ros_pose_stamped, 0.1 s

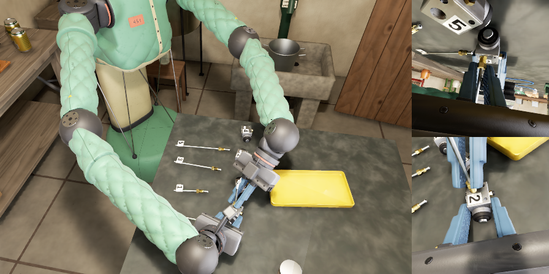R 988 -407 26, -21 81 -54, 97 25 0, 32. L 976 -378 59, -4 -74 -67, 100 -6 0, 11. Camera 1232 -762 786, -47 50 -73, 72 69 0
right_pose: {position: {x: 0.9884, y: -0.4066, z: 0.0261}, orientation: {x: -0.540, y: -0.693, z: -0.293, w: 0.377}}
right_gripper: {position: 0.0317}
left_pose: {position: {x: 0.9761, y: -0.3781, z: 0.0591}, orientation: {x: 0.664, y: 0.627, z: -0.297, w: 0.280}}
left_gripper: {position: 0.0111}

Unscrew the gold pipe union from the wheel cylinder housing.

right_pose: {position: {x: 0.9887, y: -0.4069, z: 0.0250}, orientation: {x: -0.541, y: -0.694, z: -0.293, w: 0.376}}
right_gripper: {position: 0.0009}
left_pose: {position: {x: 0.9765, y: -0.3770, z: 0.0589}, orientation: {x: 0.624, y: 0.668, z: -0.277, w: 0.298}}
left_gripper: {position: 0.0000}
